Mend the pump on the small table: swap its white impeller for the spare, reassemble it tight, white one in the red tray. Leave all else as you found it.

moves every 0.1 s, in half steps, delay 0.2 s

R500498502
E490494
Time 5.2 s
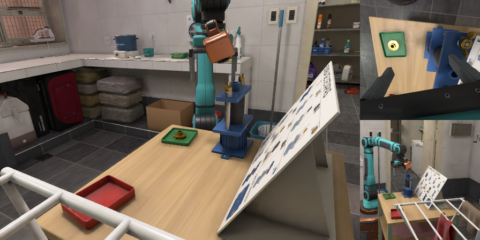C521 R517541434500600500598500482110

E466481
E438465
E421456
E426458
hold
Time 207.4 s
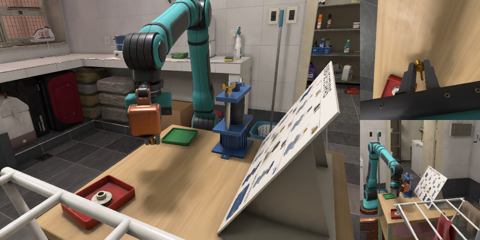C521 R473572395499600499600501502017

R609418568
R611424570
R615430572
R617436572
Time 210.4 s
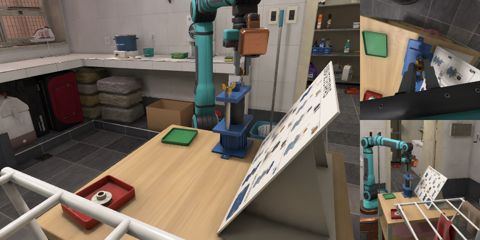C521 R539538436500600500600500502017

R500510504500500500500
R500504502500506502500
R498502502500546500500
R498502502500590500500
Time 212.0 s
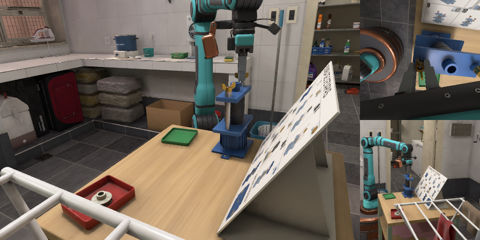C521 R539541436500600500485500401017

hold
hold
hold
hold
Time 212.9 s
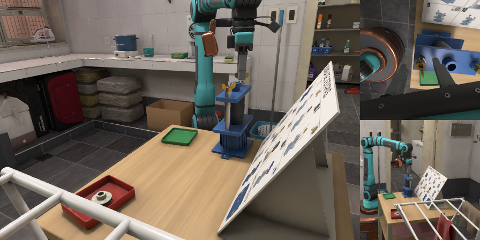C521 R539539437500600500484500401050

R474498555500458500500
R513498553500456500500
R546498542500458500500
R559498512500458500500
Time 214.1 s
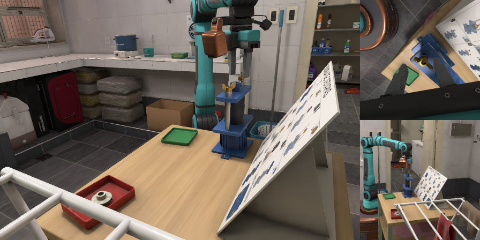C521 R535539437500600501553500415050

R486498560499458502500
R522498557500458500500
R548498540500458500500
R556498506500456500500
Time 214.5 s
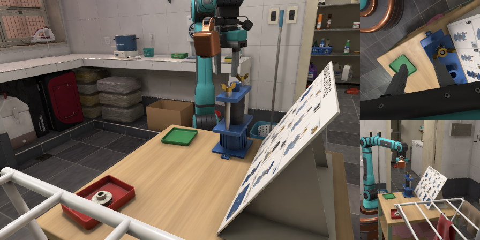C521 R528539442500600500571500429050

R551500471500456500500
R526500439500456500500
R500500421502456499500
R468500427500458500500
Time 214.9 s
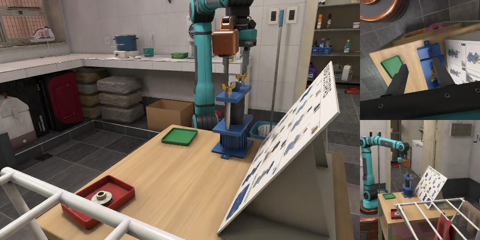C521 R536538444500600500586500450049

R444500443499458498500
R437498483499458498500
R444496522499458498500
R465496550498458500500
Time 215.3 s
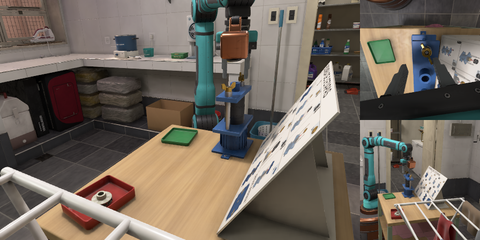C521 R532539431500600500597500477051

R493498566498458502500
R524498554498456502500
R550498531500456502500
R561500491502456500500
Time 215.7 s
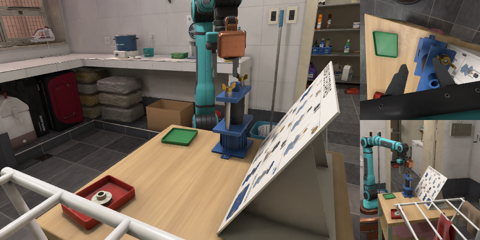C521 R527539439500600500600500502050

R560500455502456500500
R539500430500458498500
R513500419500458498500
R479498434501458498500
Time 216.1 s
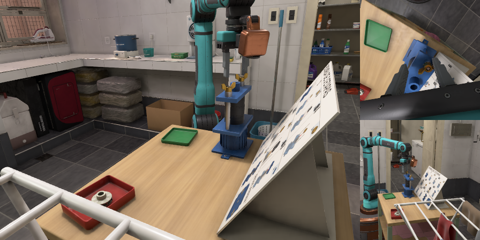C521 R535539438499600500597501525049

R453498460500456500500
R443498499498458499500
R445496533498458499500
R469496556500458500500
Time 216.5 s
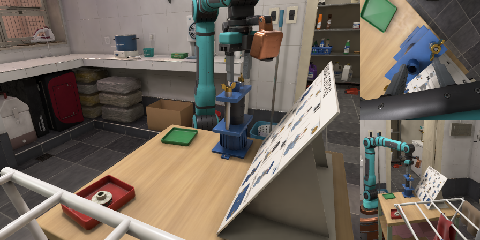C521 R533539426500600501586500552050

R498496563499456502500
R534498547499456502500
R563498521500456500500
R573500488501456501500
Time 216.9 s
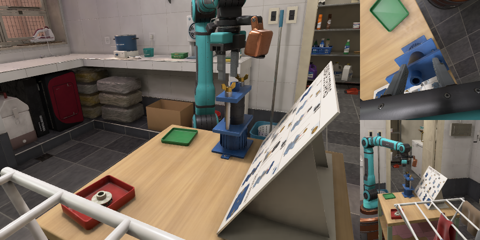C521 R528539433500600500572500569050

R566500458502458499500
R543500453502466499500
R523500468
R506498490
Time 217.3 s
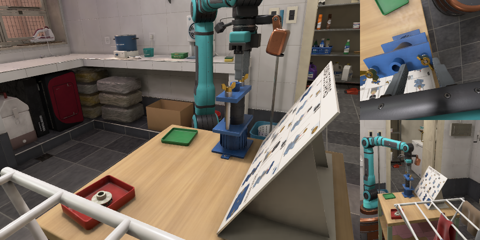C521 R540539432500600500549500587050

hold
hold
R498498505
R493500521498502501500
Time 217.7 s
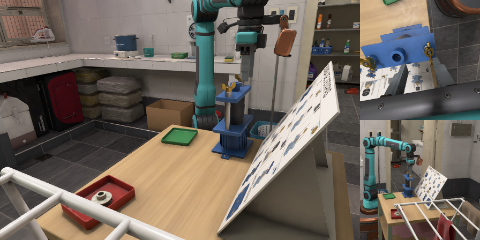C521 R542539429500600500544500590050

R486502540498504501500
R485508547498506501500
R488514538
R492514520
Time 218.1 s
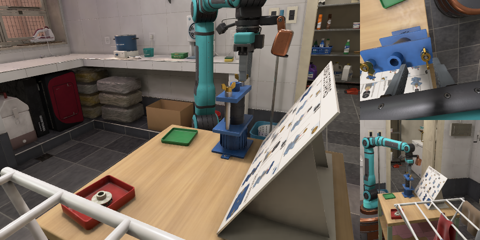C521 R541540431500600500545500589050

R496508509500500500460
R499500503500500500460
R499498503500500500460
R499496503500500500473
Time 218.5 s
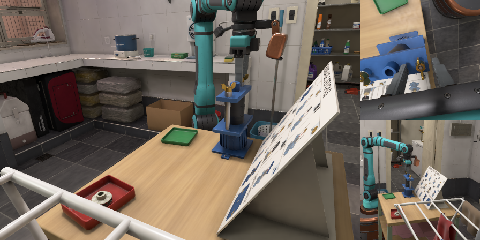C521 R539542436500600500547501588038

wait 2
R498498501500508500500
R498498501500544500500
R498498501500586500500
R498498501499620498500
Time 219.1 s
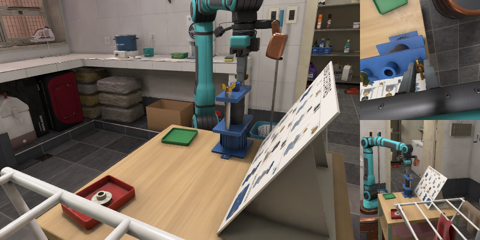C521 R539542436500600500547500588017

R498498501499632498500
R499498502498634499500
R498498499500634500500
R498498499500634500500
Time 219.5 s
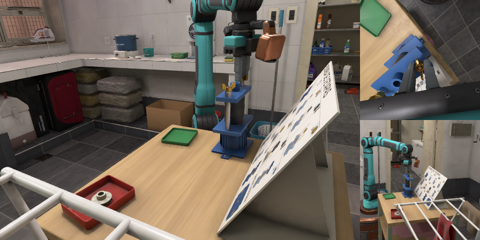C521 R539542436500600500588500547017

R498498500500632500500
R498498502500634500500
R499498503501632502500
R499498503500634500500
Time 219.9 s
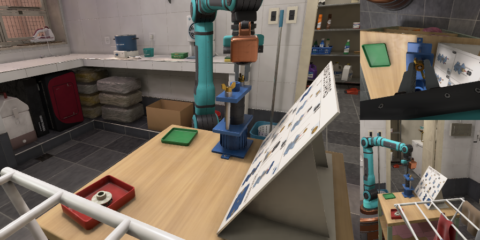C521 R539542436501600500598499480017

R500498503500626500500
R500498503500590500500
R499498502500548500500
R499498502
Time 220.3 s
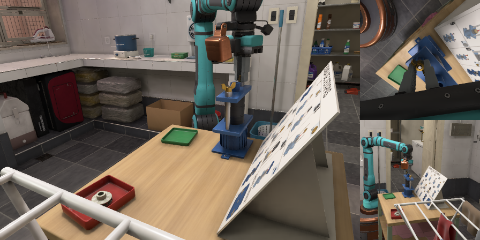C521 R539542436500600500547500412017

hold
hold
R499498502500506500533
hold
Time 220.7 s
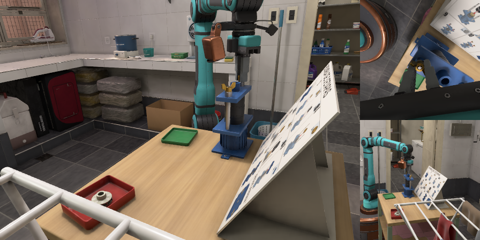C521 R539542436500600500530500405018

hold
hold
R499494502
R499472502
